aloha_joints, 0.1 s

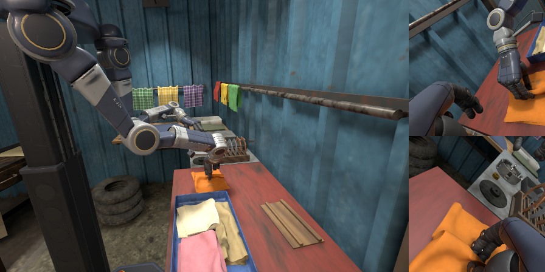R joints -29 36 -2 32 43 -57 -84, 446 131 834, 0 2 -100, -7 100 2, 0, tips 17 43 122, 24 58 124, 6 55 124, -11 43 56, -22 42 51. L joints 50 7 1 86 59 -96 -90, 402 317 972, 27 -26 -93, -66 65 -38, 45, tips 15 -17 124, 24 -77 125, 7 -77 125, -10 -40 66, -21 -39 60. Torso joints 766. Base. Camera 359 -689 1290, 8 95 -29, 99 -10 -5
[0.866, 0.124, 0.019, 1.501, 1.031, -1.674, -1.571, 0.47, 0.015, -0.017, 0.124, 0.024, -0.077, 0.125, 0.007, -0.077, 0.125, -0.010, -0.040, 0.066, -0.021, -0.039, 0.060, -0.514, 0.630, -0.027, 0.561, 0.743, -0.988, -1.459, 0.00, 0.017, 0.043, 0.122, 0.024, 0.058, 0.124, 0.006, 0.055, 0.124, -0.011, 0.043, 0.056, -0.022, 0.042, 0.051, 0.766, 0.000, 0.000, 0.000]

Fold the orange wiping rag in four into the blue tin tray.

[0.866, 0.124, 0.019, 1.503, 1.031, -1.675, -1.571, 0.47, 0.015, -0.017, 0.124, 0.024, -0.076, 0.125, 0.006, -0.077, 0.125, -0.010, -0.041, 0.066, -0.021, -0.040, 0.059, -0.511, 0.611, -0.034, 0.616, 0.727, -1.016, -1.426, 0.00, 0.018, 0.055, 0.118, 0.023, 0.051, 0.122, 0.005, 0.050, 0.121, -0.011, 0.043, 0.056, -0.021, 0.042, 0.051, 0.766, 0.000, 0.000, 0.000]
